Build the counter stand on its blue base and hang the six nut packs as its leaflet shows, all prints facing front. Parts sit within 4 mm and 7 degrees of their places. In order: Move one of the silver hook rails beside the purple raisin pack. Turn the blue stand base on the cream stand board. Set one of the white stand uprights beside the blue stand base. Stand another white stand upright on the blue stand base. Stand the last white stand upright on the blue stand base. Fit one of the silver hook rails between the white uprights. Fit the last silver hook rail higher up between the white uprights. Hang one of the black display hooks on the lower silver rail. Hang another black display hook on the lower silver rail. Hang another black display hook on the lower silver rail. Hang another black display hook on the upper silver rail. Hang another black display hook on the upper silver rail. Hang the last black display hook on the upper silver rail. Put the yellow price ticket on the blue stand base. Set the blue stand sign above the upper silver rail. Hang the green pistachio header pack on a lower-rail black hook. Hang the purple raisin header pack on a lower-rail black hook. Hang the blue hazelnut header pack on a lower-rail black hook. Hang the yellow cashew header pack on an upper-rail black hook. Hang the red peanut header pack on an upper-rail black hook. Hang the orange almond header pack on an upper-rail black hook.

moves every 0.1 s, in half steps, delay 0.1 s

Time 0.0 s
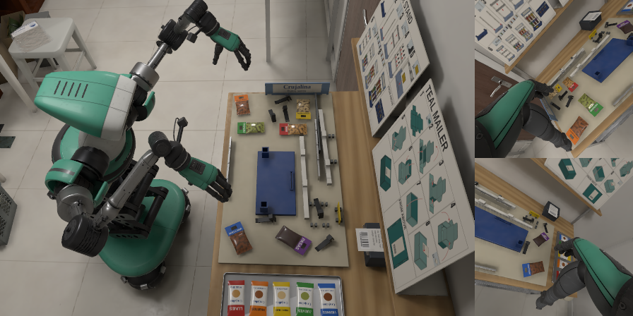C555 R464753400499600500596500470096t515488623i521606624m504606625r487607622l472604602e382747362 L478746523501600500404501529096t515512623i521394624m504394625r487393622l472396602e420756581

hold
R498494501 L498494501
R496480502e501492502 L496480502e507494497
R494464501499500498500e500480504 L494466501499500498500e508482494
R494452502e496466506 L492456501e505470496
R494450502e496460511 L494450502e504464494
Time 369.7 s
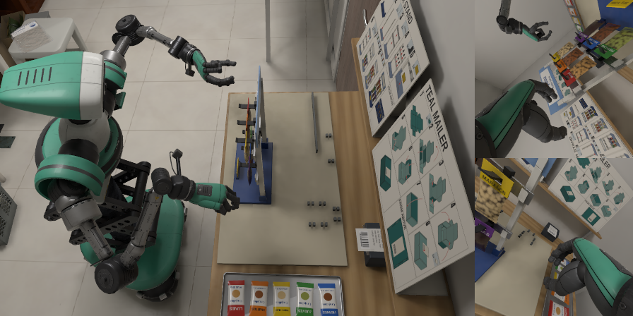C555 R475763390526596499596474496030t515524625i523569625m507569625r490540566l479539559e395781348 L480734500600499491509501600060t515490625i524416625m506416625r490460566l479461560e377752586

done
